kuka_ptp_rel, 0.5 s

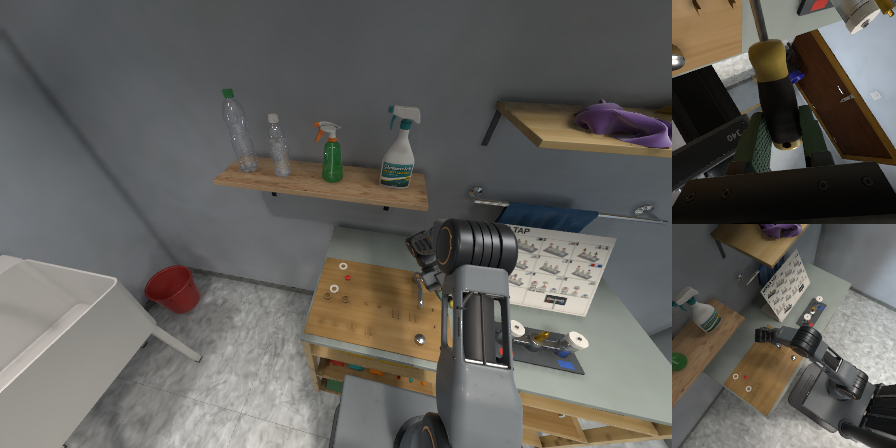R joints -3 48 94 -34 87 4, 439 -85 175, -60 -59 -55, 44 -81 40, 31. Torso joints 554. Base. Camera 22 184 808, 72 16 -68, 21 -98 0

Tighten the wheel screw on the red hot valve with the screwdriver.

PTP_REL {A1 -4.99, A2 4.35, A3 -1.81, A4 -10.93, A5 10.14, A6 -6.55}
GRIP(22.3)
